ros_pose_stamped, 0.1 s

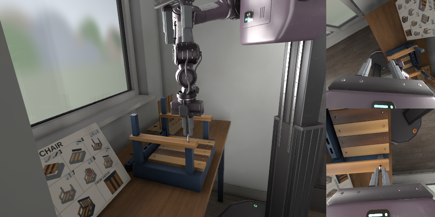R 435 70 249, -1 0 -100, -82 58 0, 8. L 504 239 575, 0 0 -100, 41 -91 0, 54. Base. Camera 629 712 546, -16 -95 -29, -98 18 -7
right_pose: {position: {x: 0.4347, y: 0.0700, z: 0.2490}, orientation: {x: 0.461, y: -0.888, z: 0.000, w: 0.004}}
right_gripper: {position: 0.0083}
left_pose: {position: {x: 0.5042, y: 0.2388, z: 0.5752}, orientation: {x: 0.978, y: 0.208, z: 0.001, w: 0.001}}
left_gripper: {position: 0.0536}
base: {forward: 0.0000, left: 0.0000, turn_left: 0.000}

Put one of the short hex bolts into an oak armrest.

right_pose: {position: {x: 0.4324, y: 0.0683, z: 0.2452}, orientation: {x: 0.461, y: -0.888, z: -0.002, w: 0.001}}
right_gripper: {position: 0.0000}
left_pose: {position: {x: 0.5044, y: 0.2387, z: 0.5752}, orientation: {x: 0.978, y: 0.208, z: 0.001, w: 0.000}}
base: {forward: 0.0001, left: -0.0001, turn_left: 0.000}
